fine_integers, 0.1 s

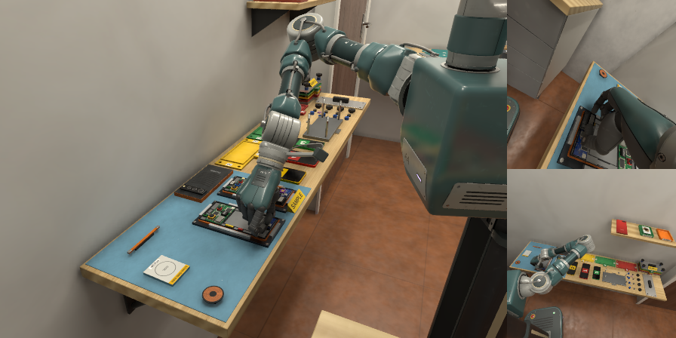R 372 -46 825, 2 0 -100, 40 92 1, 13, tips 17 27 107, 17 65 109, 6 45 63, -10 43 56, -22 42 51. Base. Camera 332 595 1325, 8 -87 -48, -100 -9 0
37201,-4564,82502,6356,30585,42,1316,1723,2690,10717,1729,6519,10873,608,4491,6269,-984,4329,5558,-2192,4222,5088,0,0,0

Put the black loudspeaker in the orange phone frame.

37190,-4570,81680,6363,30582,26,0,1726,3279,10419,1838,5789,10561,607,4513,6336,-994,4352,5535,-2138,4178,5095,1,17,4
